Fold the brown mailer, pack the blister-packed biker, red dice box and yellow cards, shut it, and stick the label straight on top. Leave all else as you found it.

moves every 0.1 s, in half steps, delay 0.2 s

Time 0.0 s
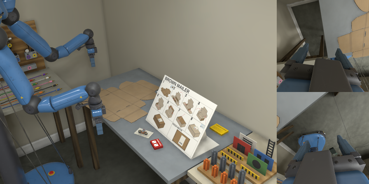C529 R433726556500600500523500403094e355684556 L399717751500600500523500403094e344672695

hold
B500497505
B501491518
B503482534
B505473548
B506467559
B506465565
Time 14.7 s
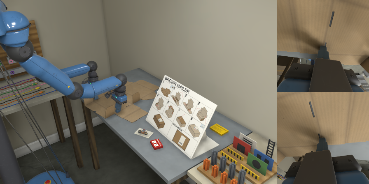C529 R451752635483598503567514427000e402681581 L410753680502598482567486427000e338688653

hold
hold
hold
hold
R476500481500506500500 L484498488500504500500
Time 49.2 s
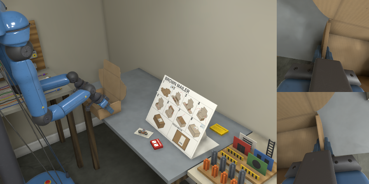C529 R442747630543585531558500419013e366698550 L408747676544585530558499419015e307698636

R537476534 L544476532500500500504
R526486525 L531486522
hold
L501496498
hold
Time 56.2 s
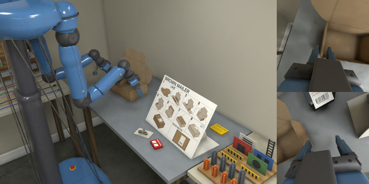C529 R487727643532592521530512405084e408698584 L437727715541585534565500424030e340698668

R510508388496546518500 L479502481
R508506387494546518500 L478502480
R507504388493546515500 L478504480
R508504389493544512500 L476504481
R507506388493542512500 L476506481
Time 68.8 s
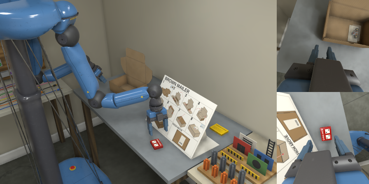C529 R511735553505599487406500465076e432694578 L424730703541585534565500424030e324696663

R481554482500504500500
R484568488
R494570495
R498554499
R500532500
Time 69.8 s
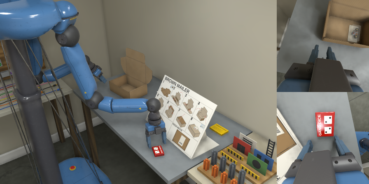C529 R508754550504599487406499466076e428695578 L424730703541585534565500424030e324696663

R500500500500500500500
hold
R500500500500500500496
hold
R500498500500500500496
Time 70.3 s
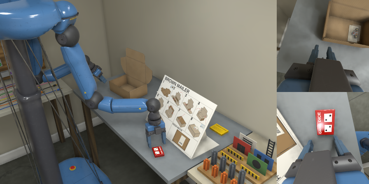C529 R508753550504599487406500467069e428695578 L424730703541585534565500424030e324696663

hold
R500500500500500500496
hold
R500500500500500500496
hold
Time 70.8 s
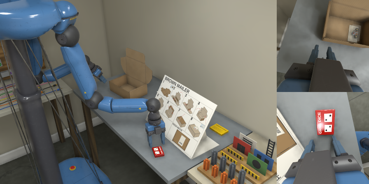C529 R508753550504599487406500467061e428695578 L424730703541585534565500424030e324696663

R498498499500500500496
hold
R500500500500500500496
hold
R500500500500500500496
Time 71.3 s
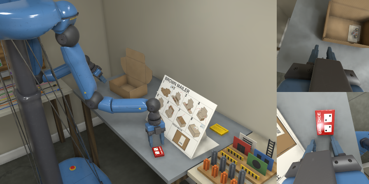C529 R508753550504599487406500467053e428695578 L424730703541585534565500424030e324696663

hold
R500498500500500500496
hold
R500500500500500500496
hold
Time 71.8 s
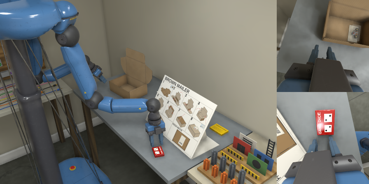C529 R508753550504599487406500467041e428695578 L424730703541585534565500424030e324696663

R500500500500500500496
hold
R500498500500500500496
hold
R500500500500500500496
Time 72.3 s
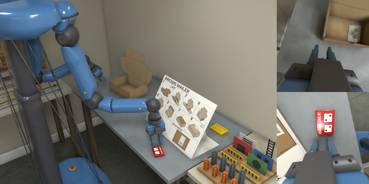C529 R508753550504599487406500467033e428695578 L424730703541585534565500424030e324696663

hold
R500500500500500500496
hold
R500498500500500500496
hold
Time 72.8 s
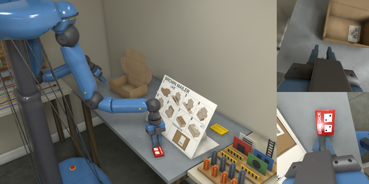C529 R508753550504599487406500467021e428695578 L424730703541585534565500424030e324696663

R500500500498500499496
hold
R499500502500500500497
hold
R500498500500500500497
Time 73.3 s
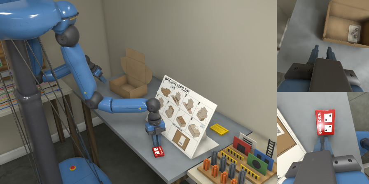C529 R508753550505599487406500467009e428695578 L424730703541585534565500424030e324696663

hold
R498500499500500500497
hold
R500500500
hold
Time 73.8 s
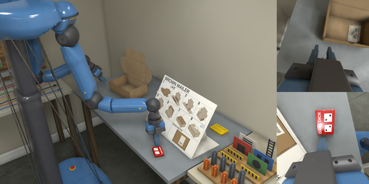C529 R508753550505599487406500467000e428695578 L424730703541585534565500424030e324696663

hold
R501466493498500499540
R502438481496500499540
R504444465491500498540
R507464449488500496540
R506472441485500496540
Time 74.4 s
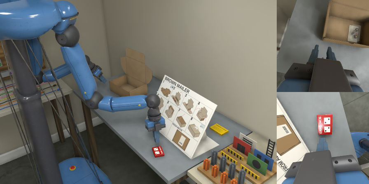C529 R509745547506599484406500467000e428695578 L424730703541585534565500424030e324696663

R506476444485500496540
R504484465490500497540
R501494488496500499531
hold
hold
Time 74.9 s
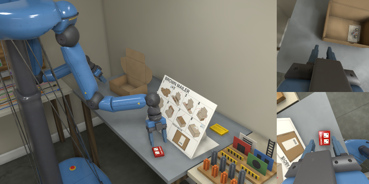C529 R510739535509596474406500467073e430694576 L424730703541585534565500424030e324696663

hold
hold
R497516498500510500500
R494534495500520500500
R495548496500520500500
R497552498500514500500
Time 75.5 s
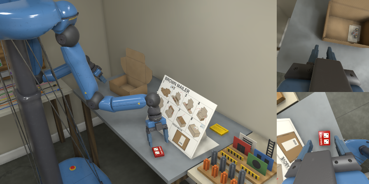C529 R510740535508596474405500470076e430694576 L424730703541585534565500424030e324696663

R498542499500508500500
R498530499
hold
R500504500
R500500500
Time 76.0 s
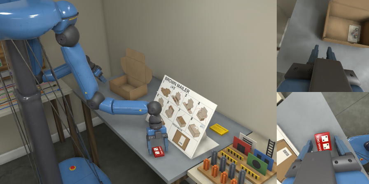C529 R509753534505596473402499481076e430694576 L424730703541585534565500424030e324696663

R500500500501500498496
hold
hold
hold
hold
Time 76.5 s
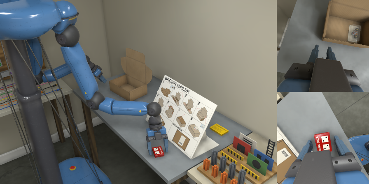C529 R509753534505596473402500481076e430694576 L424730703541585534565500424030e324696663

R499498502499500502496
hold
R500500500500500500496
hold
R500500500500500500496
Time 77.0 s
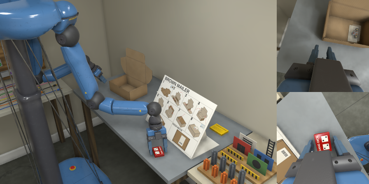C529 R509753534505596473402500481064e430694576 L424730703541585534565500424030e324696663

hold
R500498500500500500496
hold
R500500500500500500496
hold
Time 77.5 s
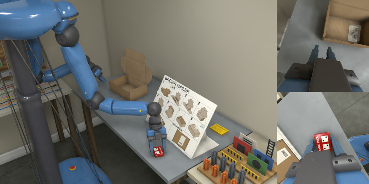C529 R509753534505596473402500481056e430694576 L424730703541585534565500424030e324696663

R500500500500500500496
hold
R500498500500500500496
hold
R500500500500500500496
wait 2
R499452502
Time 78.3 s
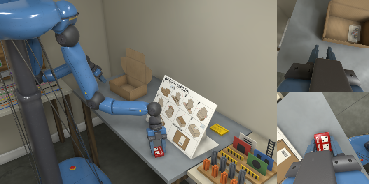C529 R509753534505596473402500481049e430694576 L424730703541585534565500424030e324696663

R498410509500498500500
R492414539502488501500 L493498502499500502500
R483438573505478504500 L486500504498500503500
R477460597505472507500 L485500506496500505500
R475476605505470507500 L485500506496502505500
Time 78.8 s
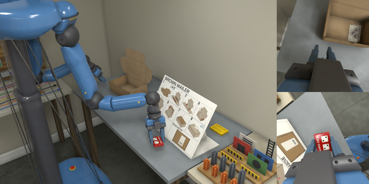C529 R507736543506597475404499473049e428695578 L423730704540585534565500424030e324696663

R474488610505468507500 L483500505496502505500
R474492610506468505500 L482500506496500505500
R474492610506468505500 L483500505
R474492610505466504500 L483500505498500503500
R473492609505466504500 L485500506496500505500
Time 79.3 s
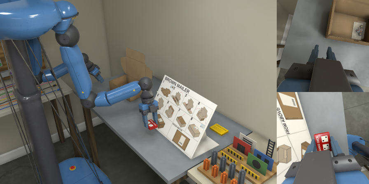C529 R501732572508598481416496446049e419697584 L418731705537588530564500423030e323696662

R473492609506466502500 L487498507496500505500
R472492610506464502500 L487498507496500505500
R472492610505462504500 L485498506496500505500
R473488609506462502500 L485498506496500505500
R473488609506462502500 L487500507495500506500
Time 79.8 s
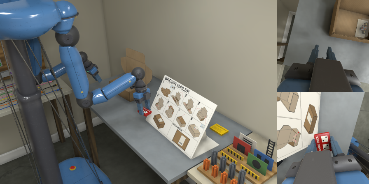C529 R494730599511598487436497423049e415697585 L414730707533590527564500423030e323696661

R472488610504460501500 L489500507495502506500
R470486609504460501500 L488498506496500505500
R468486608506458499500 L488498506496500505500
R467488609506458499500 L487498507495500506500
R467490609504460498500 L487498507495500506500
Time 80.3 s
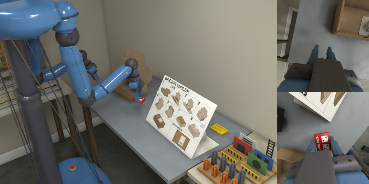C529 R485726631514599496472500404049e416697590 L411730709528593523564500423030e325696660

R466490608504460498500 L489498507496500505500
R466490608504460498500 L489498507496500505500
R466492608502460497500 L489498507496502505500
R464496607504462495500 L488498506496500505500
R464498607504462495500 L488498506496500505500
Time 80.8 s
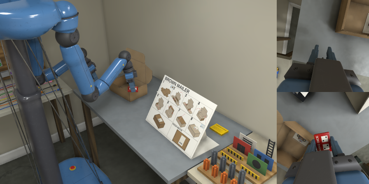C529 R477724658516599503505502400049e419696598 L408730710524595520563500423030e327697660

R462500605502462494500 L488498506496500505500
R461502607502464494500 L489500504496500505500
R461504607502464494500 L489500504496500505500
R462506605502464494500 L491498505496500505500
R461512604502464494500 L489498504496500505500
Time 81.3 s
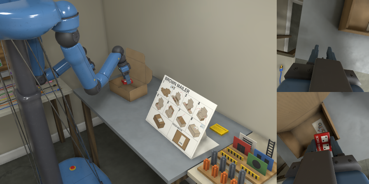C529 R467724687519598511539502408049e421692611 L405729712520597516563500423030e329697661

R463522598502464491500 L489498504496502505500
R471550572502474494500 L492500504
R482578542502488497500 L496500502499500502500
R494596518
R500600503
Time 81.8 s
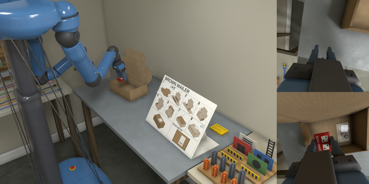C529 R457735711521596517564500423049e421686625 L402729713517598513563499422030e331697661

R500576497
R500542497500500500514
R498518499
hold
hold
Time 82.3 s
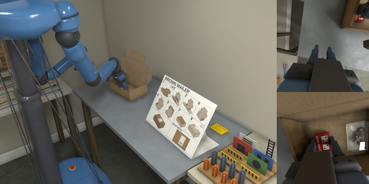C529 R457752712521596517564500424049e421686626 L402729713517598513563500422030e331697661

hold
R501500498
hold
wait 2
R500458500
R500418500 L499500502500500500503
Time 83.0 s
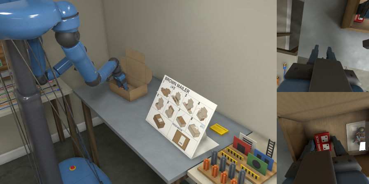C529 R457752712521596517564500423063e421686626 L402729713517598513563500422030e331697661

R500404500
R501408496502496501500 L498498499500500500540
R512416482506480502500 L500498497500500500540
R524430460510464503500 L501500498500500500538
R531442445515454504500
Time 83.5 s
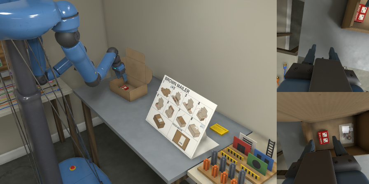C529 R457731711520596520567501426063e421687625 L402729713517598513563499422053e331697661

R534454438519448502500
R535460433521446499500
R536460435522448497500
R541460438524450496500
R542464444522454495500
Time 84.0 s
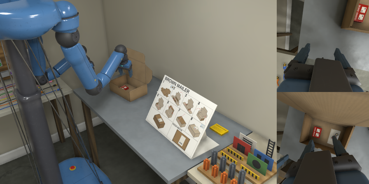C529 R467715693503590543594512469063e424693607 L402729713517598513563499422084e331697661

R527478465514472496500
hold
R500500500
hold
hold
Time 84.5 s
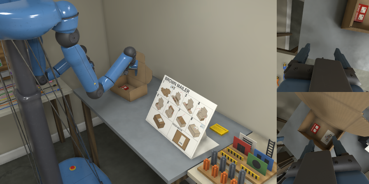C529 R473710685494585553599511492063e426694603 L402729713517598513563500422084e331697661

hold
R500496500 L500496500
R500486500e498486499 L500484500e502486501
R500470500e498470499 L500470500e502468501
R500456500e500460500 L500458500e502460501
